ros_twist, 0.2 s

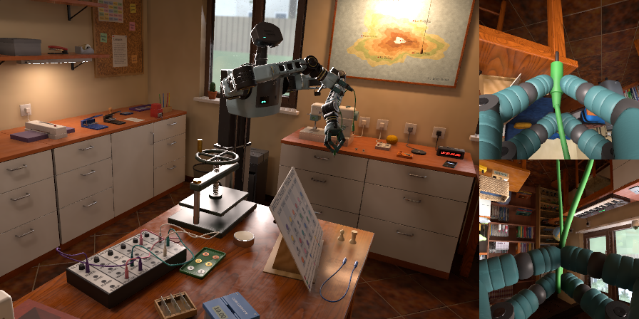R 552 8 1292, 61 61 -50, -71 71 0, 0, tips 19 -5 109, 19 7 109, -19 7 129, -19 -6 129. L 518 42 1015, 48 -43 -77, 71 70 6, 4, tips 19 8 130, 19 -12 130, -19 -5 130, -19 6 130. Base. Camera 1348 -1650 1509, -62 73 -30, 75 66 6

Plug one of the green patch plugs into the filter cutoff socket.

right_twist: {linear: {x: -0.001, y: 0.002, z: 0.000}, angular: {x: 0.00, y: 0.00, z: 0.00}}
right_gripper: {position: 0.000}
right_thumb: {thumb_x: 0.000, thumb_y: 0.000, thumb_z: 0.000}
right_index: {index_x: 0.000, index_y: 0.000, index_z: 0.000}
right_middle: {middle_x: 0.000, middle_y: 0.000, middle_z: 0.000}
right_ring: {ring_x: 0.000, ring_y: 0.000, ring_z: 0.000}
left_twist: {linear: {x: -0.113, y: 0.109, z: 0.044}, angular: {x: 0.02, y: 0.02, z: 0.01}}
left_gripper: {position: 0.000}
left_thumb: {thumb_x: 0.000, thumb_y: 0.000, thumb_z: 0.000}
left_index: {index_x: 0.000, index_y: 0.000, index_z: 0.000}
left_middle: {middle_x: 0.000, middle_y: 0.000, middle_z: 0.000}
left_ring: {ring_x: 0.000, ring_y: 0.000, ring_z: 0.000}
cmd_vel: {linear: {x: 0.000, y: 0.000}, angular: {z: 0.00}}
